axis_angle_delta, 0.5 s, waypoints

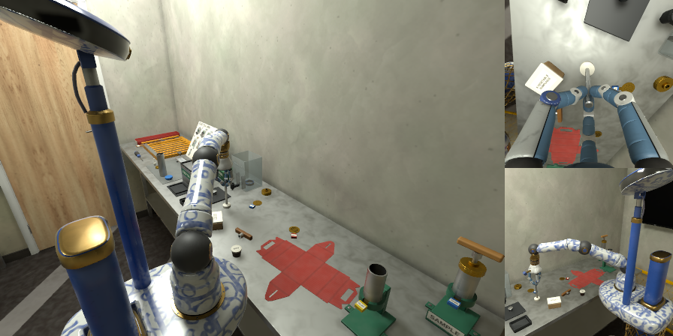R 456 504 168, 3 2 -100, 98 -20 3, 5, tips 0 -11 146, 9 5 146, -10 5 146. Base. Camera -139 -575 789, 53 75 -40, 81 -59 -2

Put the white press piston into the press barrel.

position: 6.4 -11.9 8.5; rotation: -0.19 0.10 -0.98 3.0; gripper: 3.5; thumb: 0.0 2.9 -2.1; index: -3.4 -1.9 -3.3; middle: 3.6 -2.1 -3.5
base: 0.0 0.0 0.0
